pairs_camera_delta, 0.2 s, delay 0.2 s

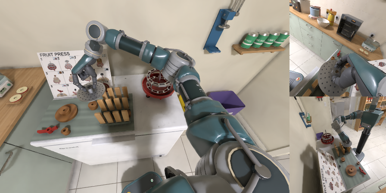R -246 -42 486, 10 82 56, -95 24 -20, 23, tips 15 28 124, 23 66 125, 6 67 125, -10 42 56, -22 42 51. Base. Camera 612, 0 -63 -77

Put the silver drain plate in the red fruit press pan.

position x=+102 y=-81 z=+3 rotation rx=+0.2 ry=+6.7 rz=+8.6 grip=-15 thumb thumb_x=+2 thumb_y=+19 thumb_z=-6 index index_x=-1 index_y=-10 index_z=-3 middle middle_x=+0 middle_y=-10 middle_z=-4 ring ring_x=+0 ring_y=+0 ring_z=+0 little little_x=+1 little_y=-1 little_z=+0 | base forward=+0 left=+0 turn_left=+0.0
